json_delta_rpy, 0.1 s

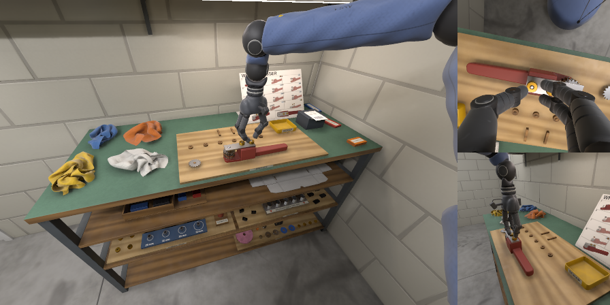R 765 -185 120, 1 0 -100, -27 96 0, 21, tips 0 -22 176, 15 22 178, -15 21 178. Camera 143 -15 511, 79 -9 -60, -12 -99 0

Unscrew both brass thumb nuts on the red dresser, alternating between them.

{"arm": {"position": {"x": -0.1, "y": -1.3, "z": -0.1}, "rotation": {"roll": 0.0, "pitch": 0.0, "yaw": -10.2}}}
